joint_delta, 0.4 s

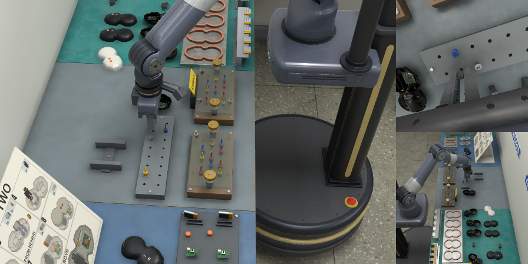R joints -40 60 64 0 55 41, 493 366 851, 0 1 -100, 2 100 1, 10. Torso joints 528. Base. Camera 318 1344 1902, 4 -67 -74, -100 -6 0

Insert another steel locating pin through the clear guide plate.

R445477485499539556490 B500500500
